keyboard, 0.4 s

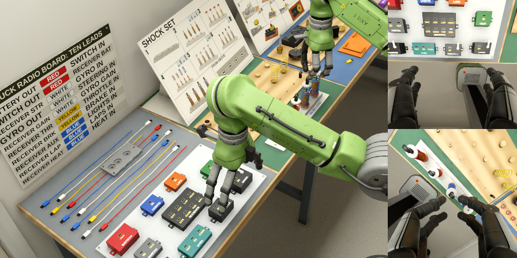R 286 757 1012, 1 100 0, -17 0 98, 21, tips 19 -19 146, 18 19 146, -18 18 146, -18 -18 146. L 28 758 616, 0 100 0, 61 0 79, 126, tips 18 74 147, 18 -74 147, -18 -74 147, -18 74 147. Base. Camera 910, -6 69 72, 100 8 0

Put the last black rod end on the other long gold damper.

R> a3 f5 w36 q38 x1
